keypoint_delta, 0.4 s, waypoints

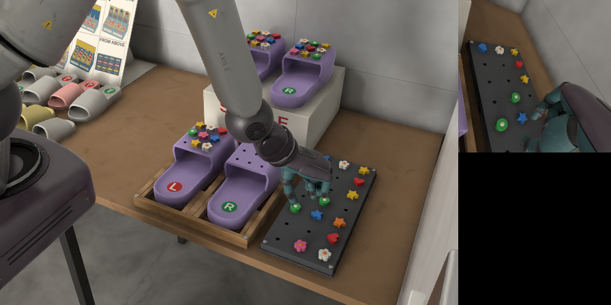R 142 592 663, 3 100 0, 96 -3 28, 15, tips 15 26 125, 15 68 125, 6 44 74, -10 40 66, -21 39 59. Base. Camera 656, 0 59 80, 100 0 0

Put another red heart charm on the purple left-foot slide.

R555531447497501501506500501t500501500i500500500m500500500r500500499l500500500 B500500500
